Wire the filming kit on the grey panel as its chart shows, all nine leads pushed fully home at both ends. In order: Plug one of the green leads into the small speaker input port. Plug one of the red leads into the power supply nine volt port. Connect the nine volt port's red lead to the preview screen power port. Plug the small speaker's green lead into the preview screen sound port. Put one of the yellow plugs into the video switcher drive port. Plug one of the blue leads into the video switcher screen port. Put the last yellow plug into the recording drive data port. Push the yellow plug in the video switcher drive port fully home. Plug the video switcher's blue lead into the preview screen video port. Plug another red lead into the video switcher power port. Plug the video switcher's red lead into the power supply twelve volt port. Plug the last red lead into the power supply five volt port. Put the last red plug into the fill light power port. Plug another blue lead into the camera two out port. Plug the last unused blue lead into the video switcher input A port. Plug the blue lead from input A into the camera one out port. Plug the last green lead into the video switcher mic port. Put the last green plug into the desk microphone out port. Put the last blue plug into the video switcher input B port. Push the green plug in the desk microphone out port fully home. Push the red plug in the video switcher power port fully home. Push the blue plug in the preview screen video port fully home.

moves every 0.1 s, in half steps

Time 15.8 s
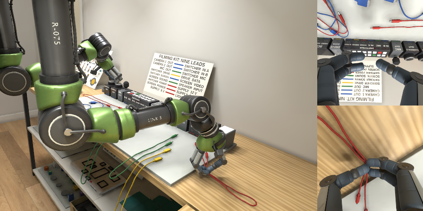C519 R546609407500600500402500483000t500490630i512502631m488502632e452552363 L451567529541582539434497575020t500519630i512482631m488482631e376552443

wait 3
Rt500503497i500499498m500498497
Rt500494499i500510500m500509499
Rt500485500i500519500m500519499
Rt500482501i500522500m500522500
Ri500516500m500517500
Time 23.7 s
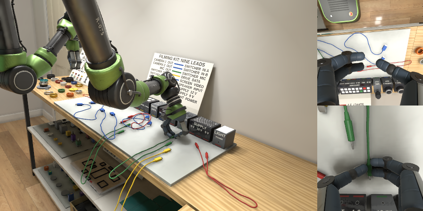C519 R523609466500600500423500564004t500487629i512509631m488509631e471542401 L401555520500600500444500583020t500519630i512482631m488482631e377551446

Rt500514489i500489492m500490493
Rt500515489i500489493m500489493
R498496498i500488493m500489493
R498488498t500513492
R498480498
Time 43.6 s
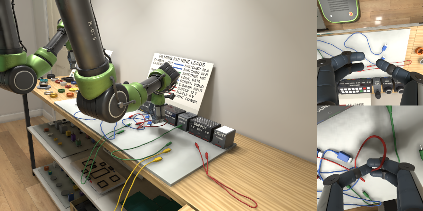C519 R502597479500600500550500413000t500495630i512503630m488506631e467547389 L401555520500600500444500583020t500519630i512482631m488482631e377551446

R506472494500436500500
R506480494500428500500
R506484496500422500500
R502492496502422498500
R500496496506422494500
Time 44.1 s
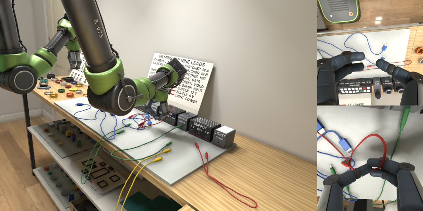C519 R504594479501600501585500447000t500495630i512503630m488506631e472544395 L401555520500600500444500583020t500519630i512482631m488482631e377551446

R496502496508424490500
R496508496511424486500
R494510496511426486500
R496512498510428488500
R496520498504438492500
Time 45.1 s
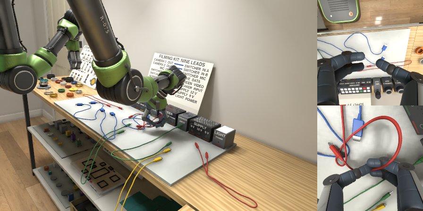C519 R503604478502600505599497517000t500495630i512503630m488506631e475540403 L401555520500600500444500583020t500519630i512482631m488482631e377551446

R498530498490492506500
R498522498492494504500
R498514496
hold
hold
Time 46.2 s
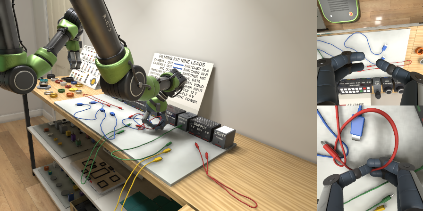C519 R503605478500600501599500516000t500495630i512503630m488506631e477538406 L401555520500600500444500583020t500519630i512482631m488482631e377551446

R499444486510530496500
R499436482510534496500
R495434474510538496500
R489438462508540498500
R482450445504538502500
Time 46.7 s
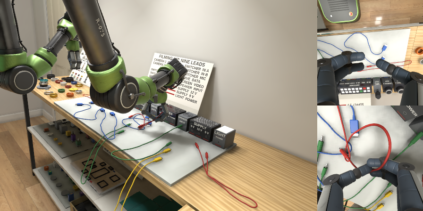C519 R502594474504600508600497493000t500495630i512503630m488506631e472544396 L401555520500600500444500583020t500519630i512482631m488482631e377551446

R475460429502536504500
R471472421498534506500
R469484419496530506500
R474508435492520506500
R482534457490506506500
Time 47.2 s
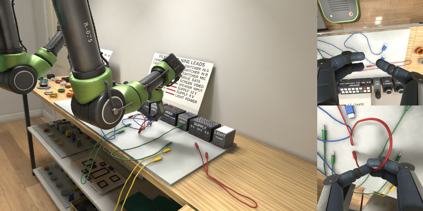C519 R497589461502600506596500472000t500495630i512503630m488506631e465549382 L401555520500600500444500583020t500519630i512482631m488482631e377551446

R498552492490492504500
R513560521492482504500
R525558539494476502500
R528552545496476502500
R528544543498478500500
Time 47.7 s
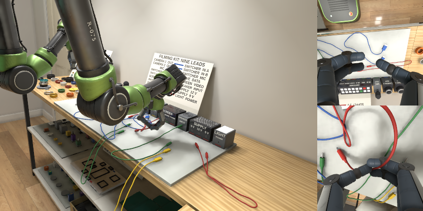C519 R499600463500600500598500481000t500495630i512503630m488506631e469547388 L401555520500600500444500583020t500519630i512482631m488482631e377551446

R527538539500482500500
R523532531500486498500
R521526527500488498500
R515520521
R513514517500494500500
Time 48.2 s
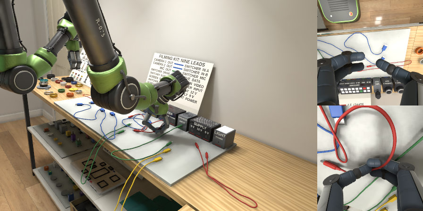C519 R504606470500600500600500491000t500495630i512503630m488506631e474543397 L401555520500600500444500583020t500519630i512482631m488482631e377551446

R508510510
R504504504
hold
hold
hold
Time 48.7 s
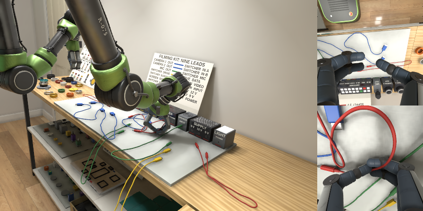C519 R505607471500600500600500493000t500495630i512503630m488506631e475542399 L401555520500600500444500583020t500519630i512482631m488482631e377551446

Rt500503498i500499499m500497498
Rt500496499i500506500m500503499
Rt500489499i500512500m500510499
Rt500487500i500512500m500512500
Rt500489501i500510501m500511501
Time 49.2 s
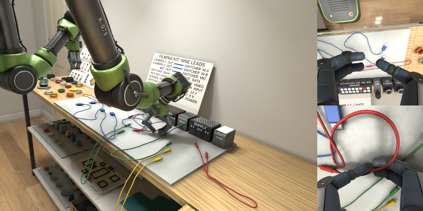C519 R505607471500600500600500493013t500484629i512514630m488515630e475542399 L401555520500600500444500583020t500519630i512482631m488482631e377551446

Rm500505500
Rt500498500i500503500
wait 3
Rt500492500i500509500m500509500
Rt500487500i500513500m500513500
Rt500489500
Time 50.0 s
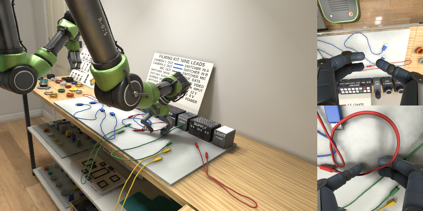C519 R505607471500600500600500493034t500474630i512525631m488525630e475542399 L401555520500600500444500583020t500519630i512482631m488482631e377551446

hold
hold
hold
hold
hold
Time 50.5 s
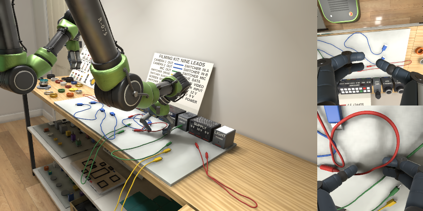C519 R505607471500600500600500493046t500468629i512531631m488531630e475542399 L401555520500600500444500583020t500519630i512482631m488482631e377551446

R502496498
R508492496
R516488497
R524482497
R526476497502500498500
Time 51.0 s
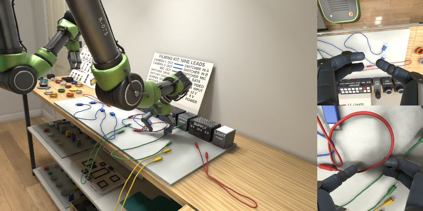C519 R507606471500600500600500493046t500468629i512531631m488531630e476541399 L401555520500600500444500583020t500519630i512482631m488482631e377551446

R524468495504502498500
R518462495506504496500
R510460494508506496500
R506462496508508496500
R502464496508506496500
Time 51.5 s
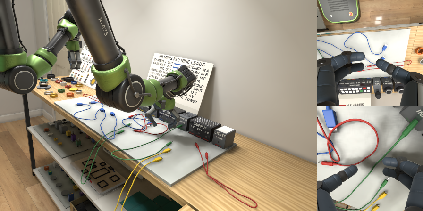C519 R511599471502600504599499490046t500468629i512531631m488531630e476542397 L401555520500600500444500583020t500519630i512482631m488482631e377551446

R502470498506506496500
R500476498504504496500
R500484498
R500490498502502498500
hold
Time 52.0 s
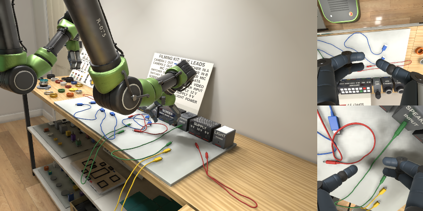C519 R511595471504600507599497487046t500468629i512531631m488531630e475543395 L401555520500600500444500583020t500519630i512482631m488482631e377551446

hold
hold
R492496500500510500500t500504500i500496500m500496500
R486494499498520500500t500512500i500488500m500488500
R476492501498532500500t500505498i500497499m500497499
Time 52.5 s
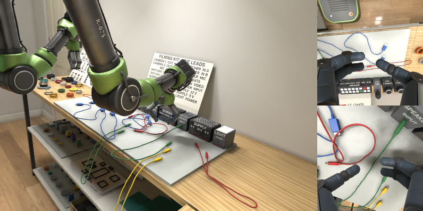C519 R510595471505600506598497481032t500475630i512524631m488524630e475543394 L401555520500600500444500583020t500519630i512482631m488482631e377551446

R468490501498544500500t500502500i500498500m500498500
R460490501498556500500t500501500i500499500m500499500
R454490500498564500500t500509497i500493498m500493498
R450492500498572502500t500502500i500497500m500497500
R448494500498578502500m500500501
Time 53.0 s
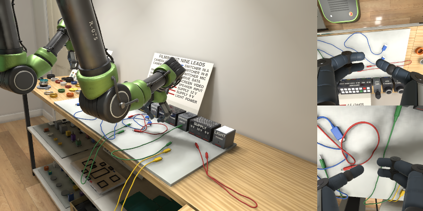C519 R502593472506600502583496445025t500479628i512521630m488521630e468547389 L401555520500600500444500583020t500519630i512482631m488482631e377551446

R446496500498580504500t500506498i500495499m500496499
R444498500498582504500t500502501i500498501m500498501
R444498500500582504500t500504499i500497499m500496499
R446500502502580502500t500498502i500501501m500500501
R448502502502576502500
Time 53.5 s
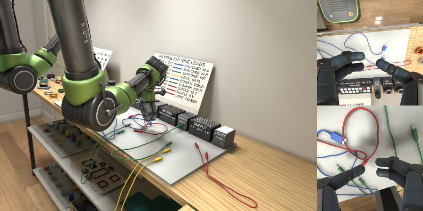C519 R492593472504600497542496409020t500481629i512518630m488518630e461549381 L401555520500600500444500583020t500519630i512482631m488482631e377551446

R452504500502570502500
R456506500504562504500
R462506501506554502500
R466508499506546502500
R472506499504538502500
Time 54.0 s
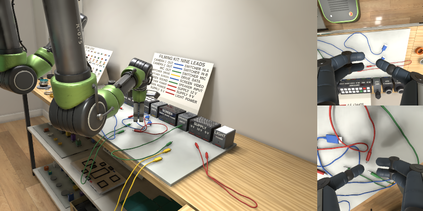C519 R484594472501600499504499400021t500480629i512519631m488519630e456551375 L401555520500600500444500583020t500519630i512482631m488482631e377551446

R478506497504530502500
R482504497504524502500
hold
hold
hold
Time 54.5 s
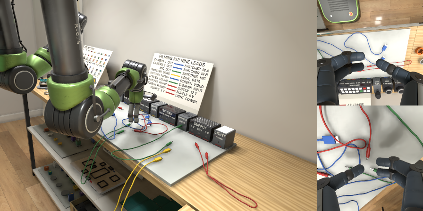C519 R481595472500600500491500400021t500480629i512519631m488519630e455551373 L401555520500600500444500583020t500519630i512482631m488482631e377551446

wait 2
R504508498
R508518498500502500500
R514532501
R518542501498502500500
R518548501
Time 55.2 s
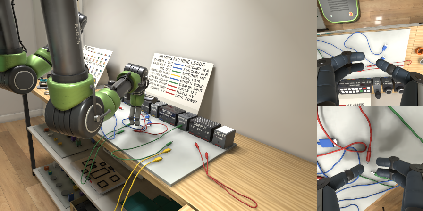C519 R483599473500600500490500400021t500480629i512519631m488519630e455551373 L401555520500600500444500583020t500519630i512482631m488482631e377551446

R516548499
R510544498
R506538498
R502530498
R500524498
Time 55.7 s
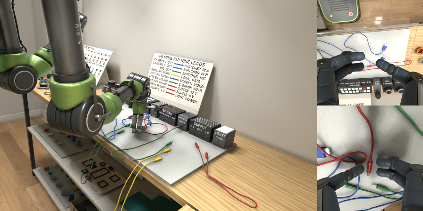C519 R485608473500600499490499400021t500480629i512519631m488519630e456551374 L401555520500600500444500583020t500519630i512482631m488482631e377551446

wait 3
Rt500499501
hold
Rt500498501
Rt500503501i500496500m500496500
Rt500504501i500495500m500495500
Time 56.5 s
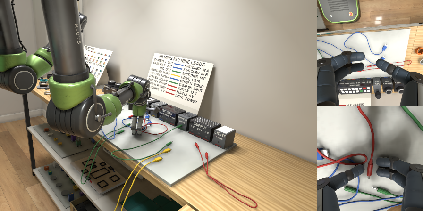C519 R485609473500600500490500400020t500481629i512518631m488518631e456551374 L401555520500600500444500583020t500519630i512482631m488482631e377551446

Ri500495500m500495500
Rt500505500i500495500m500495500
Rt500505500i500495500m500495500
Rt500505500i500495500m500495500
Rt500505500i500495500m500495500
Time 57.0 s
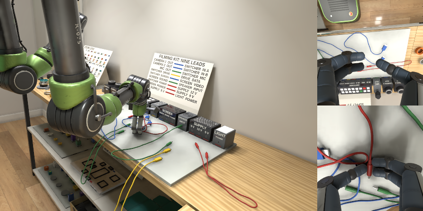C519 R485609473500600500490500400007t500486630i512511631m488510631e456551374 L401555520500600500444500583020t500519630i512482631m488482631e377551446

Rt500499500i500500499m500495500
Rt500503498i500497498m500498499
Rt500510494i500492496m500493496
Rt500516489i500488493m500489493
Rt500516489i500488493m500489493
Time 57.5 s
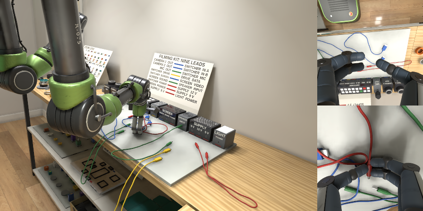C519 R485609473500600500490500400002t500489628i512509630m488507630e456551374 L401555520500600500444500583020t500519630i512482631m488482631e377551446

Rt500514491
R498496498
R498490498t500513492
R500480498i500487493
R500470498
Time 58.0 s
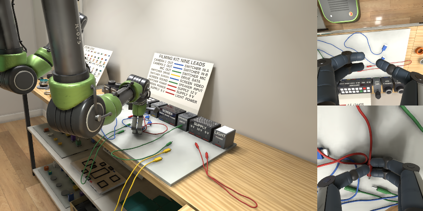C519 R485608473500600500490500400000t500491626i512509631m488508630e456551374 L401555520500600500444500583020t500519630i512482631m488482631e377551446

R500462498
R500456498
R500454498
R500456498
R498468498
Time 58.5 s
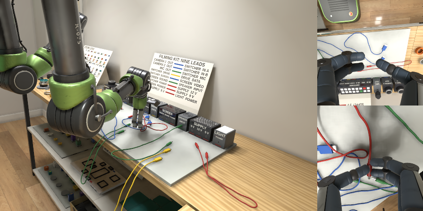C519 R485601473500600500490500400000t500491626i512508631m488508630e456551374 L401555520500600500444500583020t500519630i512482631m488482631e377551446

hold
R498492498
hold
hold
hold
R504498496498492500500
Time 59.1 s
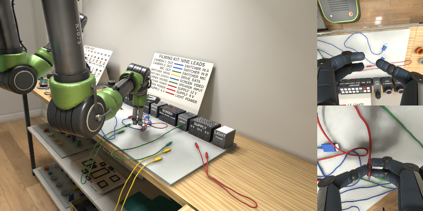C519 R485598473500600499490499400000t500491626i512508631m488508630e456551374 L401555520500600500444500583020t500519630i512482631m488482631e377551446

R508498494494480498500
R514496495492466498500
R516494493490454496500
R522494493488442496500
R524492491488432496500
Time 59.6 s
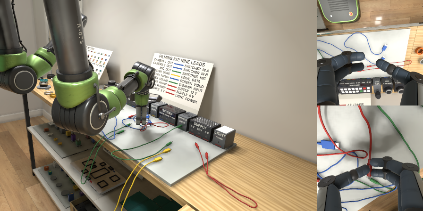C519 R488598472503600495512494401000t500491626i512508631m488508630e457550377 L401555520500600500444500583020t500519630i512482631m488482631e377551446

R526490493490426494500
R528488491492422494500
R528488491496420494500
R528488489498418494500
R528490489500418492500
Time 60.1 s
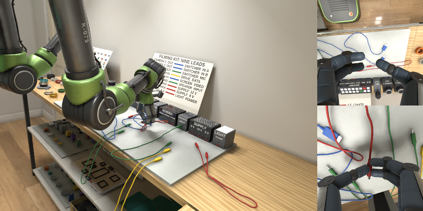C519 R494596470511599493559488420000t500491626i512508631m488508630e461549383 L401555520500600500444500583020t500519630i512482631m488482631e377551446

R526492489500418490500
R526496489502418488500
R526496489505418486500
R526500489507420484500
R526502489507420482500
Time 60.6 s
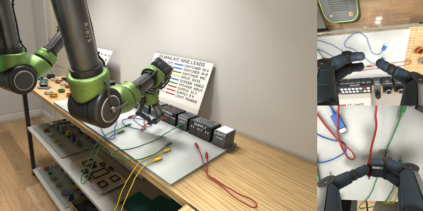C519 R499595469520598504591483463000t500491626i512508631m488508630e463549384 L401555520500600500444500583020t500519630i512482631m488482631e377551446

R528504491509422480500
R528504491509422478500
R530504493509422474500
R530502495509424472500
R530502497507424470500
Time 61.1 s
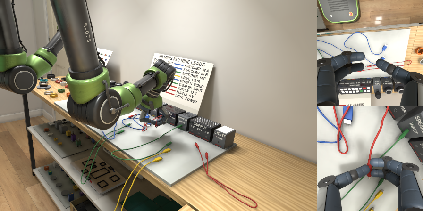C519 R505596468528593523594469511000t500491626i512508631m488508630e463549383 L401555520500600500444500583020t500519630i512482631m488482631e377551446

R530502497507424468500
R530500497503424466500
R532500497501424466500
R532500497495424468500
R530500495491424470500
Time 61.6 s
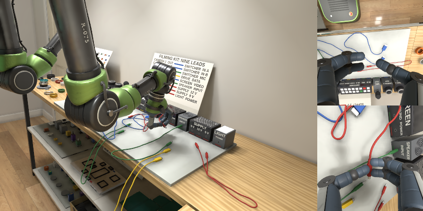C519 R512596468531586541568450553000t500491626i512508631m488508630e462549381 L401555520500600500444500583020t500519630i512482631m488482631e377551446

R530500493487424472500
R528500493483426471500
R528500491479426473500
R526500489475426477500
R524502487471426481500
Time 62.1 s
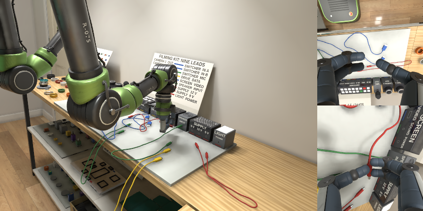C519 R517597467524586546524449583000t500491626i512508631m488508630e464549383 L401555520500600500444500583020t500519630i512482631m488482631e377551446

R524502487467426483500
R524504489465426485500
R524504489462426489500
R524504489460428491500
R524506489460428495500
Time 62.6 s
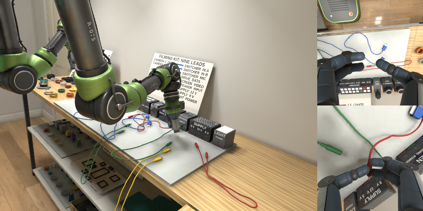C519 R522598465512593534475470592000t500491626i512508631m488508630e467547388 L401555520500600500444500583020t500519630i512482631m488482631e377551446

R524506489460430497500
R524506491460432497500
R522504491462436499500
R522504493464442499500
R522508499472452499500
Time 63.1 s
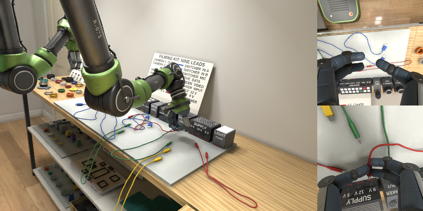C519 R527599463503599512436493576000t500491626i512509631m488508630e470544395 L401555520500600500444500583020t500519630i512482631m488482631e377551446

R524514505478464499500
R526520511486476499500
R525524517492486500500
R523524517
R517520515
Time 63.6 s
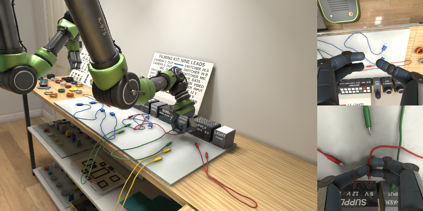C519 R532603465502600502423500564000t500491626i512508631m488508630e474541401 L401555520500600500444500583020t500519630i512482631m488482631e377551446

R512512508
R504506504500500500500
hold
hold
hold
R506500502
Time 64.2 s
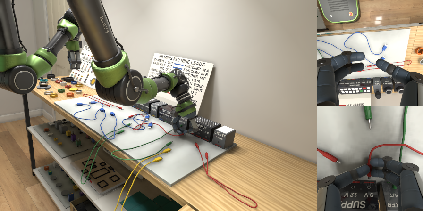C519 R533605467502600501423500564000t500491626i512508631m488508630e475540403 L401555520500600500444500583020t500519630i512482631m488482631e377551446

R512500508502500500500
R519500515
R521498517
R521498517
R517498515
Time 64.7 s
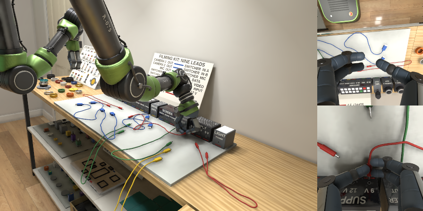C519 R536605469502600502423500564000t500491626i512508631m488508630e478538406 L401555520500600500444500583020t500519630i512482631m488482631e377551446

R514498511
R510498508
R508496506
R508496508
R510494508
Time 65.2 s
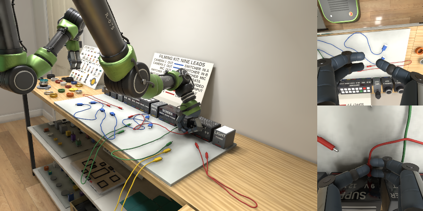C519 R538605471501600502423500564000t500491626i512508631m488508630e479535409 L401555520500600500444500583020t500519630i512482631m488482631e377551446

R510494508
R512494510
R512494510
R514494513
R515494515
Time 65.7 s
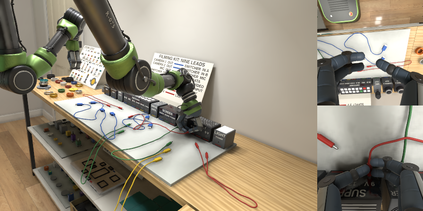C519 R539605472501600501423500564000t500491626i512508631m488508630e481534410 L401555520500600500444500583020t500519630i512482631m488482631e377551446

R517494517
R517494515
R514494513t500513491i500487491m500487492
R514492513
hold
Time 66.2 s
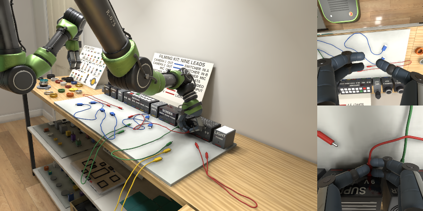C519 R540605473501600501423500564000t500491627i512509631m488508630e482533412 L401555520500600500444500583020t500519630i512482631m488482631e377551446

R512492510
R506492504
R498494498
R496494496502500498500
R494496494
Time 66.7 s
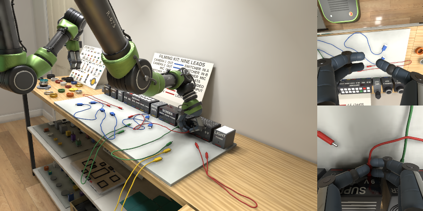C519 R540605473502600502423500564000t500491627i512509631m488508631e481534411 L401555520500600500444500583020t500519630i512482631m488482631e377551447

R494496494
R494496494
hold
hold
hold
R496496496t500512492i500489493m500489493
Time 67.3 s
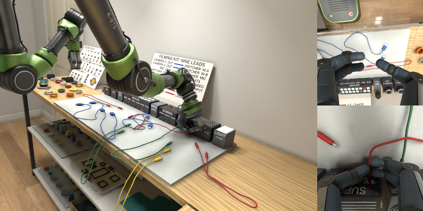C519 R540605473502600502423500564000t500491627i512508631m488508631e480535410 L401555520500600500444500583020t500519630i512482631m488482631e377551446

R498496498t500504497i500497496m500497496
Rt500495501i500505499m500506499
Rt500491503i500508500m500509500
Rt500491503i500508500m500509501
Rm500505501
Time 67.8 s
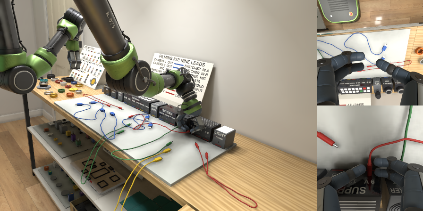C519 R540604473502600502423500564017t500482629i512516630m488516631e480534410 L401555520500600500444500583020t500519630i512482631m488482631e377551446

R500500498t500498500i500502500
hold
Rt500501500
hold
R498496496t500499500i500501500m500501500
R490480492t500499500
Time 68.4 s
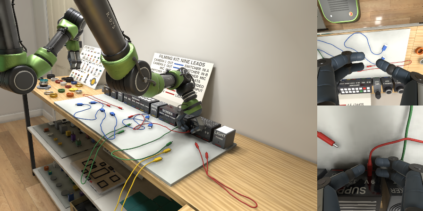C519 R540604473502600502423500564019t500481629i512518630m488517631e480534410 L401555520500600500444500583020t500519630i512482631m488482631e377551446

R483464483500502500500
R467450471502502500500
R453444464504508500500
R445450474514520501500
R440460492524536499500
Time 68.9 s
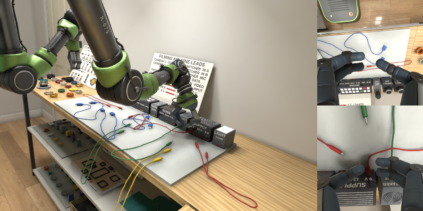C519 R533595468503600506427498568020t500481629i512518630m488518631e475540403 L401555520500600500444500583020t500519630i512482631m488482631e377551446

R442472512534550499500
R441480528540558501500
R445486536544564504500
R445488538544566506500
R446490540546566508500
